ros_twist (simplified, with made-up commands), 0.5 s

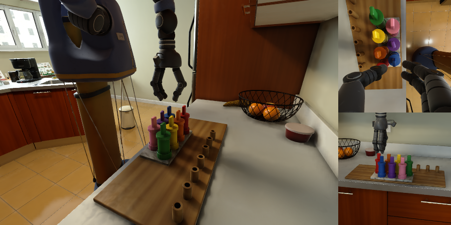R 517 -465 196, 1 -1 -100, -92 40 -1, 36, tips 0 -30 176, 15 28 178, -15 28 178. Base. Camera 616 -1074 365, -15 92 -37, 99 15 -2

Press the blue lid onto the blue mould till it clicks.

twist: {linear: {x: 0.000, y: 0.001, z: 0.087}, angular: {x: 0.00, y: 0.00, z: 0.00}}
gripper: {position: 0.039}
thumb: {thumb_x: 0.000, thumb_y: 0.000, thumb_z: 0.000}
index: {index_x: 0.000, index_y: 0.000, index_z: 0.000}
middle: {middle_x: 0.000, middle_y: 0.000, middle_z: 0.000}
cmd_vel: {linear: {x: 0.000, y: 0.000}, angular: {z: 0.000}}
